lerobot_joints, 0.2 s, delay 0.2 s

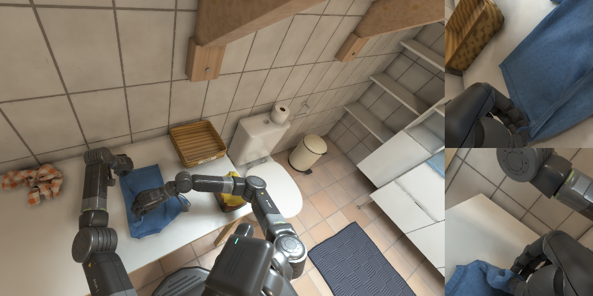R joints 67 24 -75 94 98 -38 -37, 444 110 68, 1 44 -90, 5 90 44, 0, tips 16 42 122, 21 58 125, 4 58 124, -12 54 122, -28 55 109. L joints 74 10 -43 39 66 -79 -75, 670 126 44, 20 18 -96, -6 98 17, 0, tips 15 -41 123, 20 -56 125, 4 -53 125, -12 -50 122, -27 -52 110. Torso joints 247. Base. Camera 82 175 994, 45 -47 -76, -48 -84 23
{"right_j1.pos": 66.9, "right_j2.pos": 23.8, "right_j3.pos": -75.2, "right_j4.pos": 93.7, "right_j5.pos": 97.9, "right_j6.pos": -37.7, "right_j7.pos": -36.7, "right_grip.pos": 0, "right_thumb_x.pos": 15.7, "right_thumb_y.pos": 42.5, "right_thumb_z.pos": 122.1, "right_index_x.pos": 20.7, "right_index_y.pos": 58.0, "right_index_z.pos": 124.9, "right_middle_x.pos": 4.0, "right_middle_y.pos": 57.6, "right_middle_z.pos": 124.2, "right_ring_x.pos": -12.3, "right_ring_y.pos": 54.1, "right_ring_z.pos": 122.0, "right_little_x.pos": -27.7, "right_little_y.pos": 55.5, "right_little_z.pos": 109.3, "left_j1.pos": 74.5, "left_j2.pos": 10.1, "left_j3.pos": -42.8, "left_j4.pos": 39.0, "left_j5.pos": 65.7, "left_j6.pos": -79.0, "left_j7.pos": -75.1, "left_grip.pos": 0, "left_thumb_x.pos": 15.4, "left_thumb_y.pos": -41.3, "left_thumb_z.pos": 122.8, "left_index_x.pos": 20.3, "left_index_y.pos": -55.8, "left_index_z.pos": 125.3, "left_middle_x.pos": 4.0, "left_middle_y.pos": -53.4, "left_middle_z.pos": 124.6, "left_ring_x.pos": -12.3, "left_ring_y.pos": -49.6, "left_ring_z.pos": 122.0, "left_little_x.pos": -27.2, "left_little_y.pos": -51.9, "left_little_z.pos": 109.6, "t1.pos": 247.1, "forward.pos": 0.0, "left.pos": 0.0, "turn_left.pos": 0.0}

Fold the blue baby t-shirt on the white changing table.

{"right_j1.pos": 60.2, "right_j2.pos": 26.2, "right_j3.pos": -71.2, "right_j4.pos": 92.5, "right_j5.pos": 103.6, "right_j6.pos": -37.3, "right_j7.pos": -47.9, "right_grip.pos": 0, "right_thumb_x.pos": 16.0, "right_thumb_y.pos": 47.3, "right_thumb_z.pos": 119.9, "right_index_x.pos": 20.5, "right_index_y.pos": 52.1, "right_index_z.pos": 122.9, "right_middle_x.pos": 4.0, "right_middle_y.pos": 56.2, "right_middle_z.pos": 123.6, "right_ring_x.pos": -12.2, "right_ring_y.pos": 54.0, "right_ring_z.pos": 122.0, "right_little_x.pos": -27.6, "right_little_y.pos": 55.4, "right_little_z.pos": 109.3, "left_j1.pos": 76.3, "left_j2.pos": 7.1, "left_j3.pos": -44.4, "left_j4.pos": 33.5, "left_j5.pos": 64.3, "left_j6.pos": -78.8, "left_j7.pos": -76.8, "left_grip.pos": 0, "left_thumb_x.pos": 16.2, "left_thumb_y.pos": -49.4, "left_thumb_z.pos": 119.7, "left_index_x.pos": 20.4, "left_index_y.pos": -48.8, "left_index_z.pos": 123.3, "left_middle_x.pos": 4.3, "left_middle_y.pos": -52.6, "left_middle_z.pos": 123.9, "left_ring_x.pos": -12.3, "left_ring_y.pos": -50.0, "left_ring_z.pos": 122.0, "left_little_x.pos": -27.1, "left_little_y.pos": -51.8, "left_little_z.pos": 109.6, "t1.pos": 247.1, "forward.pos": 0.0, "left.pos": 0.0, "turn_left.pos": 0.0}
